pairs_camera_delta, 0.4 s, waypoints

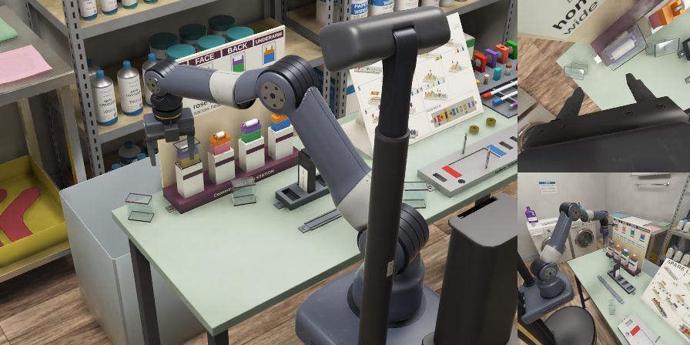R -206 -38 1868, 0 77 64, 97 -17 19, 80. Base. Camera 1245, -2 -81 -59

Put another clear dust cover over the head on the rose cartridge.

position x=-85 y=+72 z=+36 rotation rx=+6.3 ry=+19.6 rz=+15.0 | base forward=+0 left=+0 turn_left=+0.0
